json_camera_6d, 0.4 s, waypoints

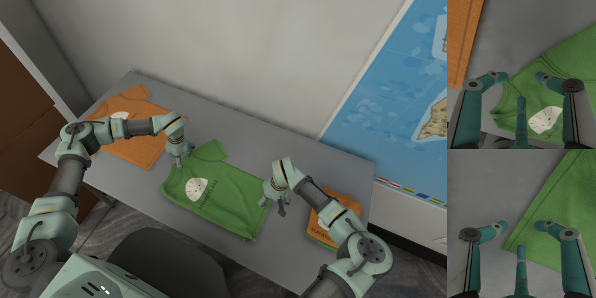R 181 194 892, -3 53 84, -90 -38 21, 52, tips 0 -34 147, 29 17 147, -29 17 147. L -181 39 977, -4 53 85, 83 -46 32, 52, tips 0 34 147, 29 -17 146, -30 -17 146. Base. Camera 888, 3 -53 -85
{"right": {"position": [0.181, 0.194, 0.892], "rotation": [-0.435, 0.755, -0.491, -0.900, -0.381, 0.212], "gripper": 0.052, "thumb": [0.000, -0.034, 0.147], "index": [0.029, 0.017, 0.147], "middle": [-0.029, 0.017, 0.147]}, "left": {"position": [-0.181, 0.039, 0.977], "rotation": [-0.563, -0.710, 0.423, 0.826, -0.461, 0.325], "gripper": 0.052, "thumb": [0.000, 0.034, 0.147], "index": [0.029, -0.017, 0.146], "middle": [-0.030, -0.017, 0.146]}, "base": [0.000, 0.000, 0.000]}

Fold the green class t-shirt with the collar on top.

{"right": {"position": [0.180, 0.207, 0.908], "rotation": [-0.435, 0.755, -0.491, -0.900, -0.381, 0.211], "gripper": 0.051, "thumb": [0.000, -0.035, 0.146], "index": [0.029, 0.016, 0.147], "middle": [-0.029, 0.016, 0.147]}, "left": {"position": [-0.179, 0.051, 0.994], "rotation": [-0.562, -0.710, 0.423, 0.826, -0.462, 0.322], "gripper": 0.053, "thumb": [0.000, 0.035, 0.147], "index": [0.030, -0.017, 0.146], "middle": [-0.030, -0.017, 0.146]}, "base": [0.000, 0.000, 0.000]}
